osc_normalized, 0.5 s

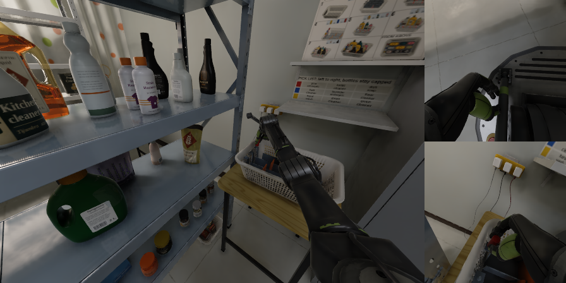R 632 -650 876, 30 5 -95, 38 -92 7, 12, tips 15 33 124, 24 59 124, 7 62 125, -10 43 56, -22 42 51. L 61 180 319, -30 -48 -82, -74 -43 52, 17, tips 15 -30 124, 23 -62 125, 6 -63 125, -10 -41 66, -21 -39 60. Base. Head -29 29. Camera 98 -44 1287, 77 -42 -48, -48 -88 0

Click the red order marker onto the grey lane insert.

[0.004, 0.001, 0.021, 0.005, -0.001, 0.001, 0.99, 0.000, 0.000, 0.000, 0.000, 0.000, 0.000, 0.000, 0.000, 0.000, 0.000, 0.000, 0.000, 0.000, 0.000, 0.000, 0.002, 0.000, 0.000, 0.000, 0.000, 0.000, 0.64, 0.000, 0.000, 0.000, 0.000, 0.000, 0.000, 0.000, 0.000, 0.000, 0.000, 0.000, 0.000, 0.000, 0.000, 0.000, 0.000, 0.000, 0.000, 0.000, 0.000]
